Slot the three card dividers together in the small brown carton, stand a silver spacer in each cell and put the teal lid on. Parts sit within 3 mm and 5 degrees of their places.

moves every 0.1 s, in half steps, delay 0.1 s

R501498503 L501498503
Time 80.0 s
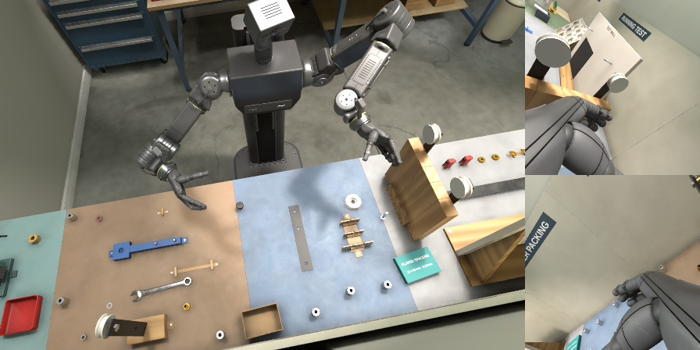C562 R448699344600509496494523403080t513490603i518589604m503590605r489590602l476588586e391748416 L576686357493517402402479503081t513510603i518411604m503411605r489410602l476412586e594652459

R501494503 L501494503
R501480503e501482498 L501480503e499482497
R499460502e501462498 L501462503e499464497
R499444502e501446498 L499444504e499448497
R499438504e501442498 L499438504e499442497
R501442503e502444501 L499442504e499444496
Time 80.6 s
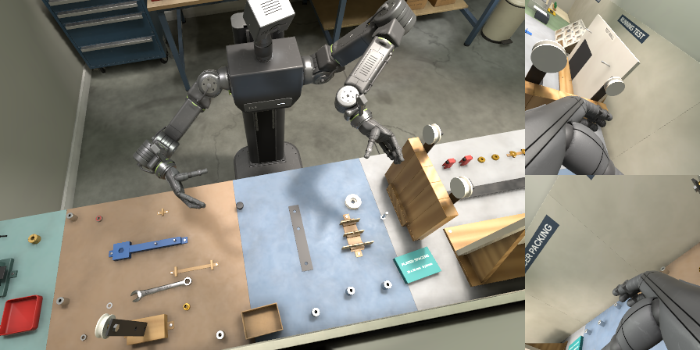C562 R447694344600509496494523403080t513490603i518589604m503590605r489590602l476588586e391743416 L576681357493518402402479503081t513510603i518411604m503411605r489410602l476412586e594647459

R501456503e501456503 L501456503e500452494
hold
hold
hold
hold
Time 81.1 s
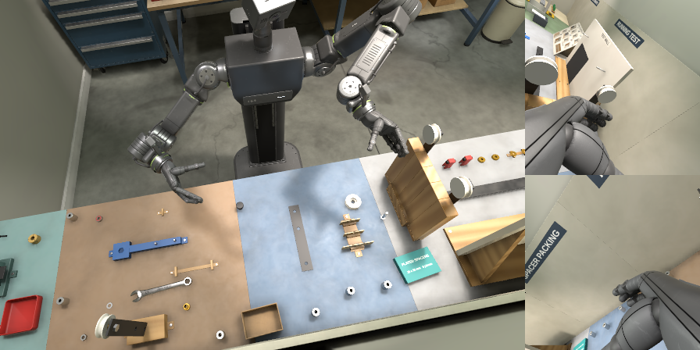C562 R448687344600509496494523403080t513490603i518589604m503590605r489590602l476588586e391735416 L576673357493518402402479503081t513510603i518411604m503411605r489410602l476412586e594639459

hold
Lm500503500
Li498500500m500520498r500513501l500504502
Li496500500m501543483r500537494l502524506
Li495500500m502548463r502553471l505549493
Lm501531462r502542456l506551470
Lm501512475r502521463l504531460
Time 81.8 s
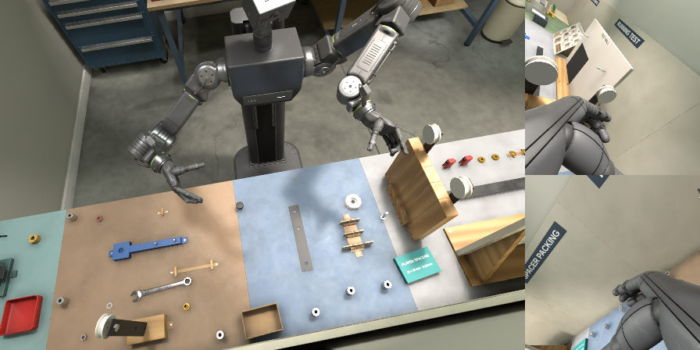C562 R448686344600509496494523403080t513490603i518589604m503590605r489590602l476588586e391735416 L576673357493518402402479503067t513510603i514411604m504451590r489446596l478436591e594639459

hold
Lm500501496l500500489
Lm500501497r500500498
Rm500497500 Lr500500498l501500498
Ri498500500m500480498r500487501l500496502
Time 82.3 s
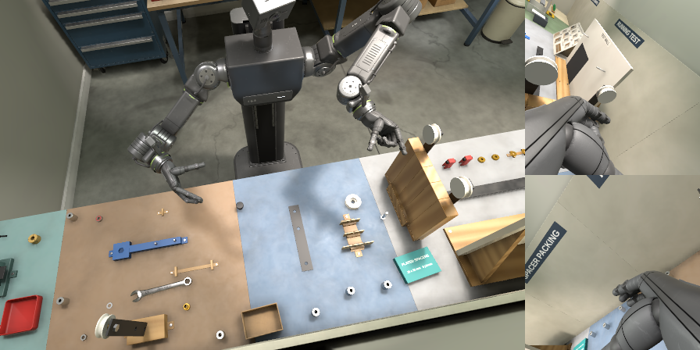C562 R448686344600509496494523403080t513490603i518589604m503590605r489590602l476588586e391735416 L576673357493518402402479503060t513511603i513413604m505463564r491467559l482468553e594639459

Ri496500500m501457483r500463494l502476506 Lr500500498
Ri495500500m502452463r502447471l505451493 Lr500500498
Rm501468462r502457456l506449470
Rm501488475r502481462l504469460
Rr501496481l501491469
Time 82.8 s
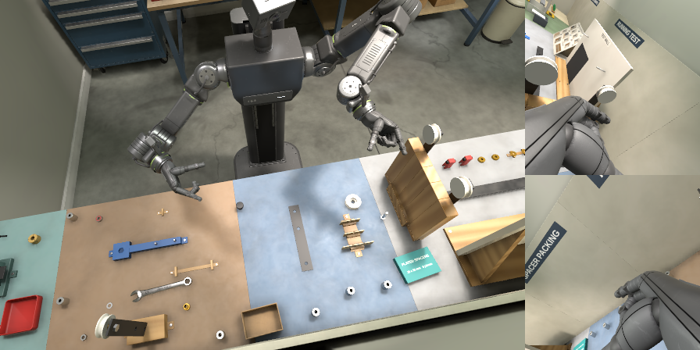C562 R448686344600509496494523403061t513490603i513588604m505539574r491537578l481541581e391735416 L576673357493518402402479503060t513511603i513413604m505464563r491467556l482468550e594639459

Rm500499495l500500489
Rt500501501i500498501r500499496l500501496 Lt500498501i500502501
R507504498499500504500t500507501i500493501 L502504507501504498500t500493501i500507501
R517514493495498509500t500511501i500488501 L506512514503508497500t500489501i500512501e525520508
R535530482493496517500t500512501i500488500 L511526525507514492500t500488501i500512500e550542520
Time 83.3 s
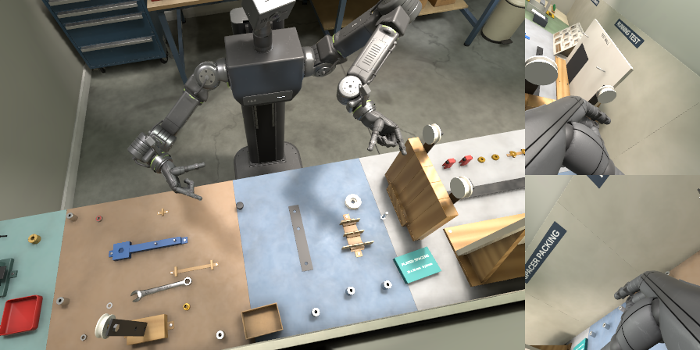C562 R448687344599509496494523403057t513491604i513585605m505537562r492533557l482533551e391735416 L576673357493518402402480504057t513509604i513415605m505464563r491467556l482468550e595639459

R553546473490496526500i500490500 L518538537511522487500i500510500e566556538
R569560461485494535500i500489500 L525552548512530481500i500511500
R582570455482494543500t500504498i500488500 L526560557516536478500t500496498i500512500
R587576450479494546500t500508499i500489500 L525566560516540476500t500493499i500511500
R590580449481494546500t500510500i500489500 L524568562519540474500t500490500i500512500
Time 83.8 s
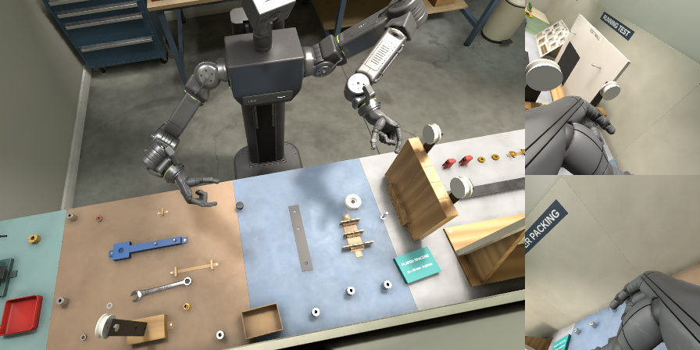C562 R458697337596526498494514401035t513504605i513566606m505536562r491533556l482533550e396735412 L579681364480526406402488518035t513496605i513434606m505464563r491467556l482468550e607650467

R592582448481494546500t500511500i500494500 L522568562519542474500t500489500i500506500e548592593
R592582448481492546500t500511500i500495500 L518568560519542474500t500489500i500506500e524564596
R592582448478492548500t500510500 L517568560519542474500t500490500e497526594
R590582449478492548500t500506499i501491498 L518568560519542474500t500497500i500504499e478494588
R590582449478494548500t499500500i500499500 L522568562519540474500t500487497i502516495m500500498r500499498l500499499e470484581
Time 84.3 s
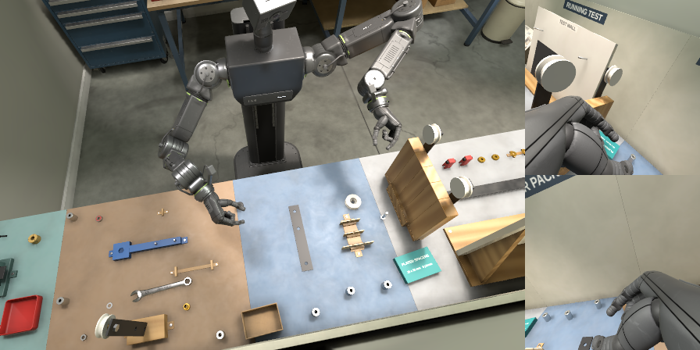C562 R476714326583555497497499400015t513519605i513556606m505536562r491533556l482533550e406735403 L583696376460542419411501545014t513481605i513445606m505464563r491467556l482468550e615666486

R592584449478494548500t500502500 L526570563521540475500t500497500i500501500m500499500r500500499l500499500e471488571
R594584448478494548500t501511497i501492497m500500499r500501499l501500499 L526570565521540475500t500494499i500504499e474492563
R594584448478494548500t500503500i499502500m500500501r500501500l501500500 L524570562520540477500t501486496i502509496m500500498r500500498l500500499e475488546
R594582448478494548500 L522568562518540476500t499500501i499495501m500500501r500500501l500501500e473476533
R592584449479494546500m500500501 L520568561519540474500t500503501r500500501e472466516
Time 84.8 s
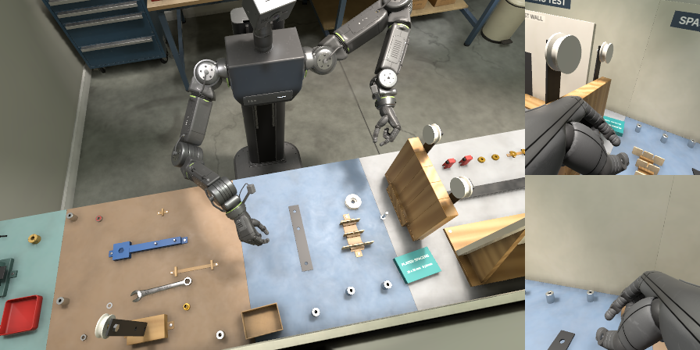C562 R494732315561578491505485401003t513527603i514549604m505536562r492534555l482533550e421733395 L587710389449560439428508569001t513472603i514454603m505463562r492466555l482467550e610664501

R587580452480494544500 L520568561519540474500m500500501r500500501e473454500
R579574456482494543500i500501500 L518566560519540474500t500504501e474448483
R564558464485496535500 L518566560519542474500
R548544475488496525500 L519566559519542474500
R528526486 L519566559519542473500
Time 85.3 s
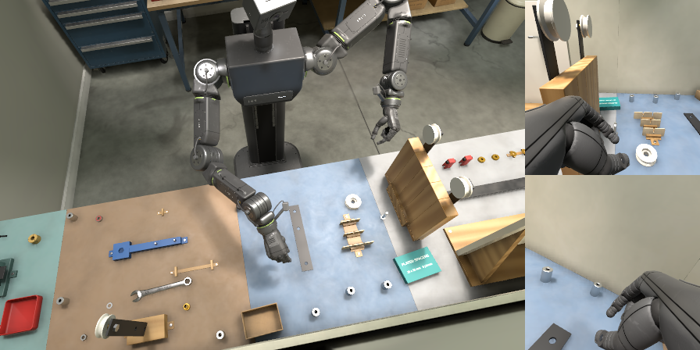C562 R510748305536592483516476404010t513523604i513555605m505536563r492534556l482533550e441729390 L592725401446575462451509587007t513475605i513447605m505463562r492466555l482468550e605657502

R513512494496500507500 L517568558519540474500e491460443
L515564557519538474500e495468442
L515560553516536478500e498474441
L511548543514530481500
L509536532511522487500
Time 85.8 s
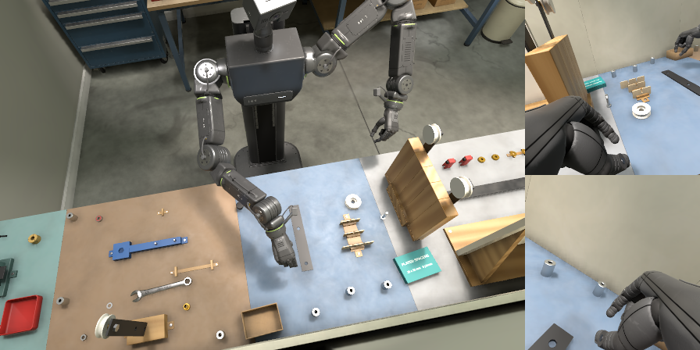C562 R514752303530593480518474405010t513523604i513555605m505536563r492534556l482533550e446728390 L596739413453587486478504598008t513475605i513447605m505463562r492466555l482468550e603649492

L504520520
L501508511504506495500
hold
hold
hold
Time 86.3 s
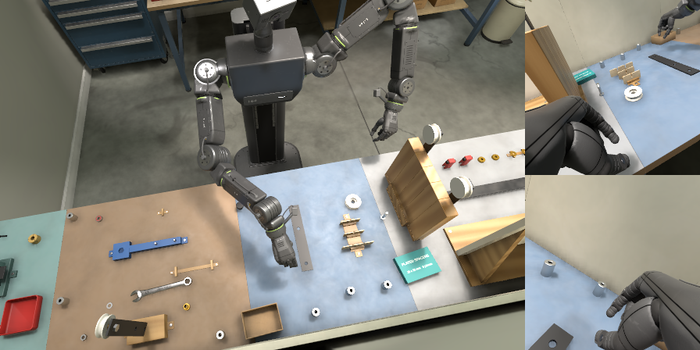C562 R514752303530593480518474405010t513523604i513555605m505536563r492534556l482533550e446728390 L597744417458590495488500599008t513475605i513447605m505463562r492466555l482468550e603647488

hold
hold
R497496503 L497498503
R496496505 L495496503
hold
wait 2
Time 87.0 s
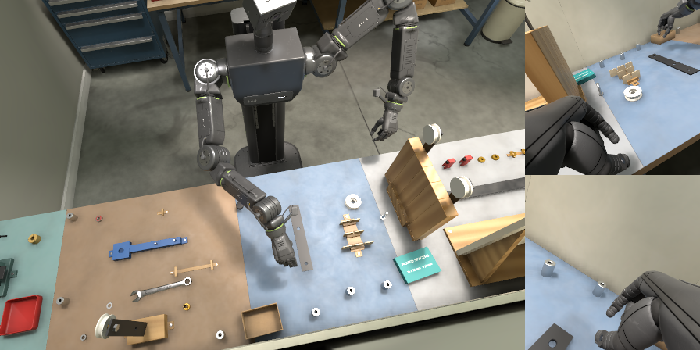C562 R514752303530593480518474405010t513523604i513555605m505536563r492534556l482533550e446728390 L597744417458591495488500599008t513475605i513447605m505463562r492466555l482468550e603647488

R497498501
hold
B501498500
B506491501
B514480503
B523468504
L491498495 B529459505
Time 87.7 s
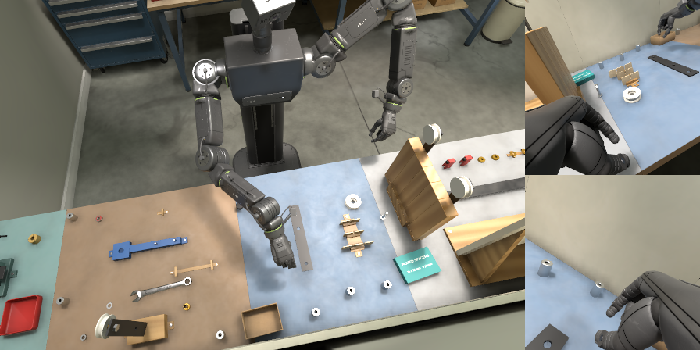C562 R512751301530593480519474405010t513523604i513555605m505536563r492534556l482533550e442728386 L595744416458590495488500599008t513475605i513447605m505463562r492466555l482468550e599647485

B534453505
B536450506
B535451506
B532455505
B527462504
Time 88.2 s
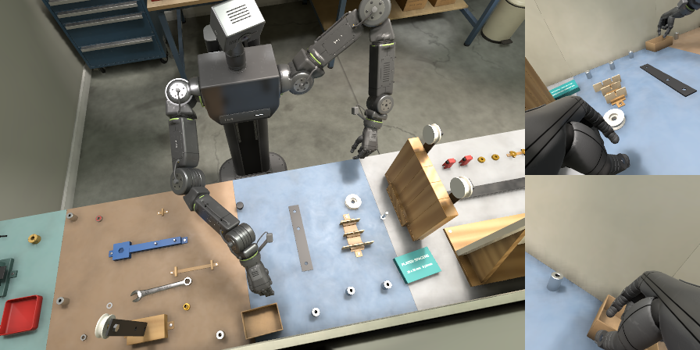C562 R493752280530593481520474406010t513523604i513555605m505536563r492534556l482533550e423728365 L573744396458591494486500599008t513475605i513447605m505463562r492466555l482468550e578647467

B520471503
B512483502
hold
hold
hold
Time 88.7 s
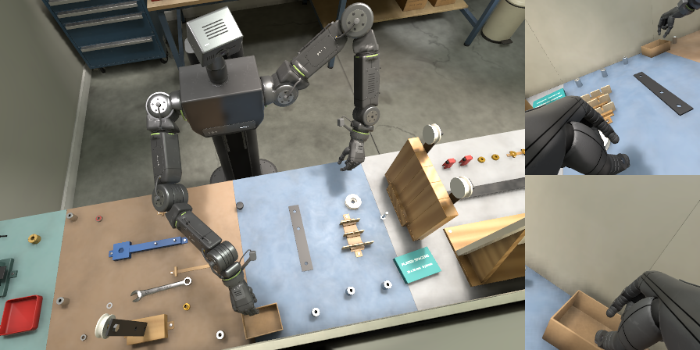C562 R482752269531593481521474406010t513523604i513555605m505536563r492534556l482533550e412728353 L562743386459591494485500599008t513475605i513447605m505463562r492466555l482468550e566647457

hold
hold
hold
hold
hold
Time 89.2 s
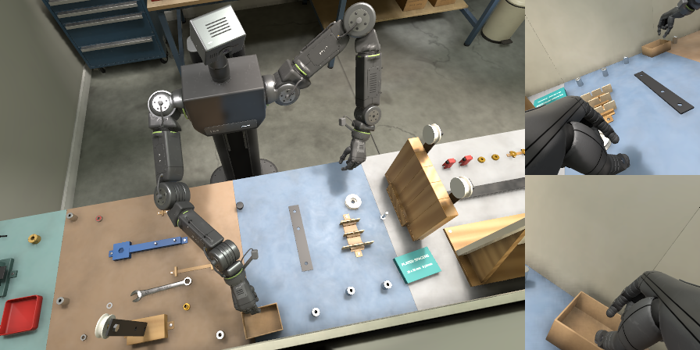C562 R483752270531593481521474406010t513523604i513555605m505536563r492534556l482533550e413728354 L563744386458591494485500599008t513475605i513447605m505463562r492466555l482468550e566647457

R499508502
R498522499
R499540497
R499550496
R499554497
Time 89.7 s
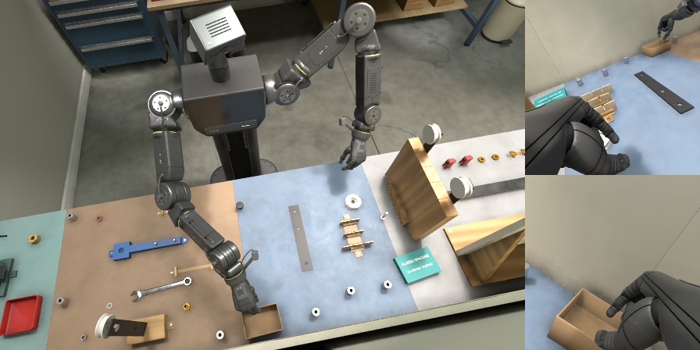C562 R484755269531593481521474406010t513523604i513555605m505536563r492534556l482533550e413729354 L563744387458591494485500599008t513475605i513447605m505463562r492466555l482468550e566647457

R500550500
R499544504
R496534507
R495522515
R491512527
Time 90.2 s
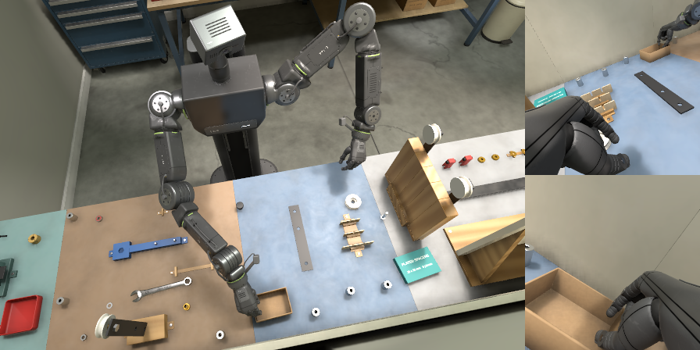C562 R484764269531593481521474406010t513523604i513555605m505536563r492534556l482533550e415732356 L563744387458591494485500599008t513475605i513447605m505463562r492466555l482468550e566647457

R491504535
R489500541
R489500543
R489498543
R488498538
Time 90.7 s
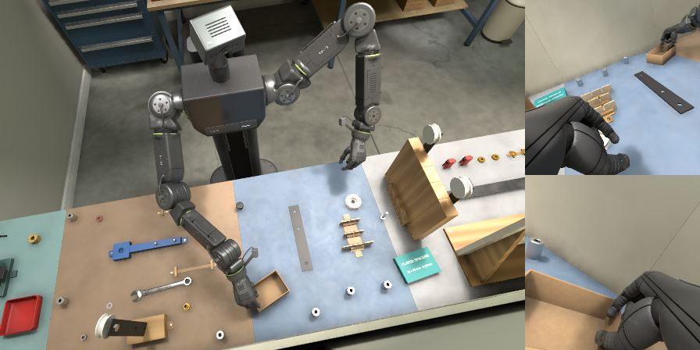C562 R482766275531593481521474406010t513523604i513555605m505536563r492534556l482533550e410738358 L563744387458591494485500599008t513475605i513447605m505463562r492466555l482468550e566647457

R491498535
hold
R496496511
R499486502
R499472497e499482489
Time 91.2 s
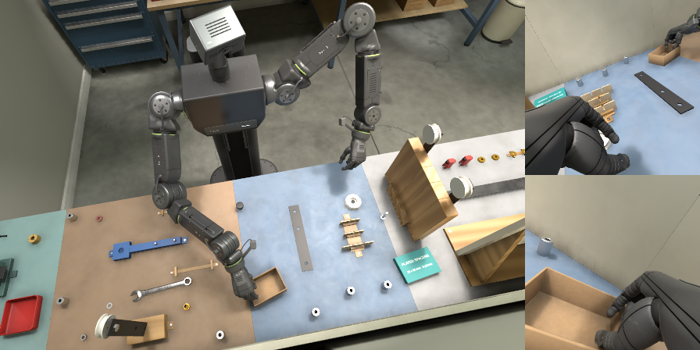C562 R481766281531593481521474406010t513523604i513555605m505536563r492534556l482533550e405741360 L563744387458591494485500599008t513475605i513447605m505463562r492466555l482468550e566647457

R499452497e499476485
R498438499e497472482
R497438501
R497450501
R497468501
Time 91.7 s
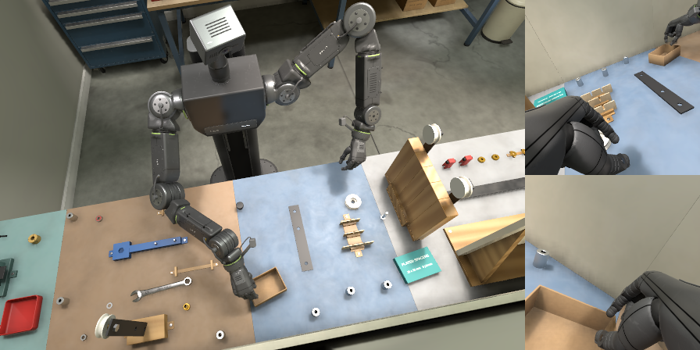C562 R481758280531593481521474406010t513523604i513555605m505536563r492534556l482533550e405737358 L563744387458591494485500599008t513475605i513447605m505463562r492466555l482468550e566647457

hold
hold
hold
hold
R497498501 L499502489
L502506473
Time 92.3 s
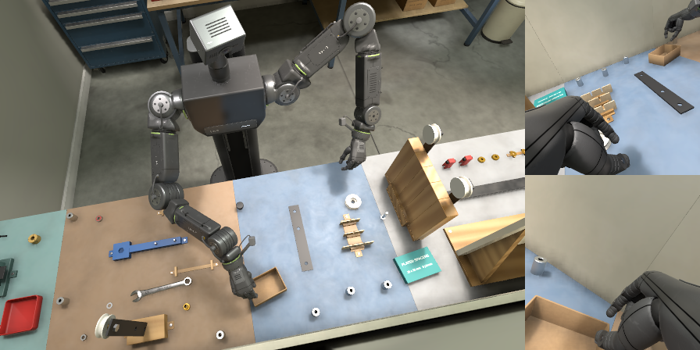C562 R481754280531593481521474406010t513523604i513555605m505536563r492534556l482533550e405736357 L563744387458591494485500599008t513475605i513447605m505463562r492466555l482468550e566647457

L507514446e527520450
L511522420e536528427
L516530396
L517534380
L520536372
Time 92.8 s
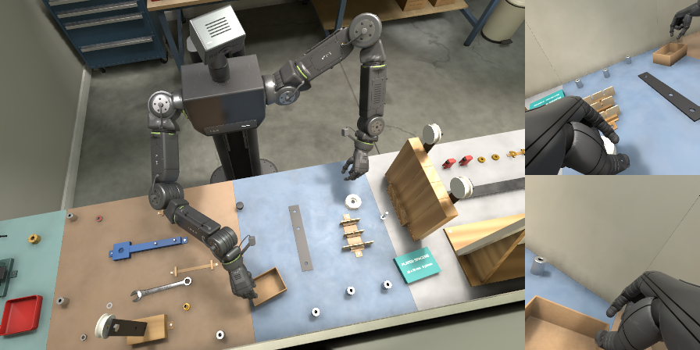C562 R481754280530593481521474406010t513523604i513555605m505536563r492534556l482533550e405736357 L565747375458591495485499599008t513475605i513447605m505463562r492466555l482468550e571651447

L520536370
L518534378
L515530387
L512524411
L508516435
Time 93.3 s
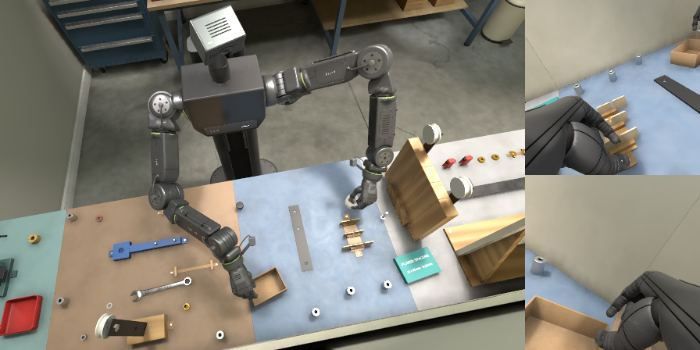C562 R481754280530593481521474406010t513523604i513555605m505536563r492534556l482533550e405736357 L569754350458591495486499599008t513475605i513447605m505463562r492466555l482468550e576660425

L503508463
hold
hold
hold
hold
